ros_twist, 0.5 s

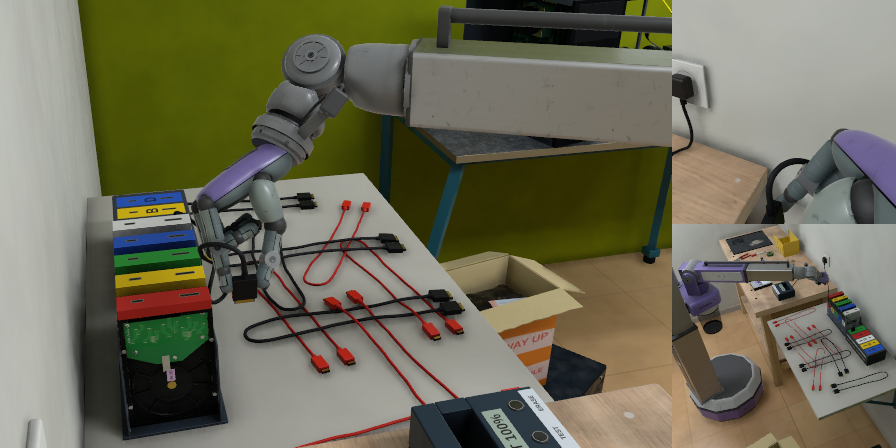R 678 -466 230, 14 50 -85, 96 -28 0, 3, tips 15 31 122, 15 65 123, 7 33 71, -8 29 64, -17 31 57. Base. Camera 985 124 604, -52 -74 -43, -82 57 2

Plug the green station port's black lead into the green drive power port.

twist: {linear: {x: -0.001, y: -0.006, z: -0.002}, angular: {x: 0.00, y: 0.00, z: 0.00}}
gripper: {position: 0.000}
thumb: {thumb_x: 0.000, thumb_y: 0.000, thumb_z: 0.000}
index: {index_x: 0.000, index_y: 0.000, index_z: 0.000}
middle: {middle_x: 0.000, middle_y: 0.000, middle_z: 0.000}
ring: {ring_x: 0.000, ring_y: 0.000, ring_z: 0.000}
little: {little_x: 0.000, little_y: 0.000, little_z: 0.000}
cmd_vel: {linear: {x: -0.022, y: -0.224}, angular: {z: 0.000}}
